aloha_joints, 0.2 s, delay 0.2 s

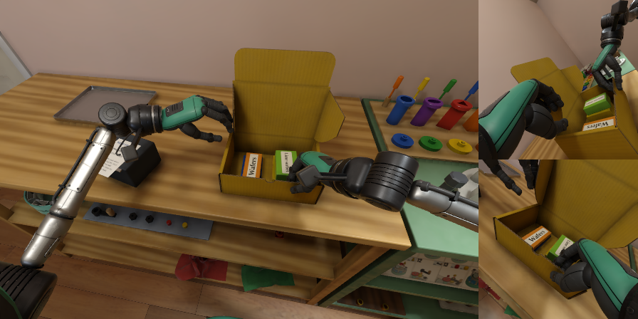R joints 52 57 -67 131 35 -60 66, 421 -63 924, 2 27 -96, 97 24 9, 0, tips 18 41 123, 23 55 125, 4 51 124, -13 48 122, -25 50 109. L joints 19 30 -5 103 102 -63 -61, 499 117 999, 27 -66 -70, -26 65 -71, 22, tips 15 -28 124, 21 -66 125, 3 -66 126, -12 -66 121, -27 -68 109. Torso joints 283. Base. Head 9 43. Camera 118 13 1336, 66 11 -74, 15 -99 -1
[0.324, 0.529, -0.091, 1.790, 1.775, -1.095, -1.062, 0.23, 0.015, -0.028, 0.124, 0.021, -0.066, 0.125, 0.003, -0.066, 0.126, -0.012, -0.066, 0.121, -0.027, -0.068, 0.109, 0.909, 0.989, -1.163, 2.290, 0.606, -1.050, 1.150, 0.00, 0.018, 0.041, 0.123, 0.023, 0.055, 0.125, 0.004, 0.051, 0.124, -0.013, 0.048, 0.122, -0.025, 0.050, 0.109, 0.283, 0.000, 0.000, 0.000, 0.156, 0.750]

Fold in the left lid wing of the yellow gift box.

[0.204, 0.558, -0.031, 1.913, 1.751, -1.032, -1.017, 0.24, 0.016, -0.028, 0.125, 0.021, -0.066, 0.125, 0.003, -0.066, 0.126, -0.012, -0.066, 0.122, -0.027, -0.068, 0.109, 0.901, 0.986, -1.170, 2.278, 0.604, -1.039, 1.148, 0.00, 0.019, 0.066, 0.111, 0.019, 0.038, 0.118, 0.004, 0.045, 0.121, -0.012, 0.045, 0.120, -0.028, 0.051, 0.109, 0.283, 0.000, 0.000, 0.000, 0.157, 0.750]
